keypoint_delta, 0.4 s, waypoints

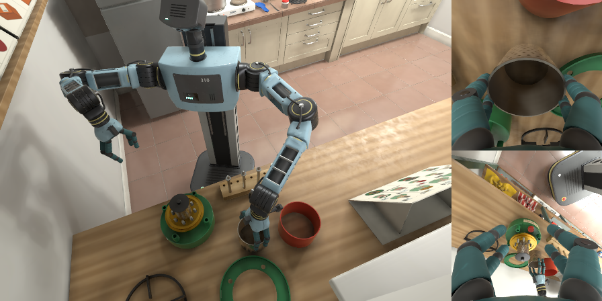R -420 626 525, 19 97 -13, 56 0 83, 61, tips 18 -38 131, 19 39 131, -19 38 131, -19 -38 131. L 25 848 303, -14 99 -6, 38 0 -93, 105, tips 18 60 131, 19 -61 131, -19 -61 132, -19 60 131. Base. Camera 1650, -7 78 62, 100 9 0

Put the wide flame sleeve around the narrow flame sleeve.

R500500500498500496503500503t500500500i500500500m500501500r500499500 L500493500493500517507500483t500473503i500544502m500543501r500459502 B500500500
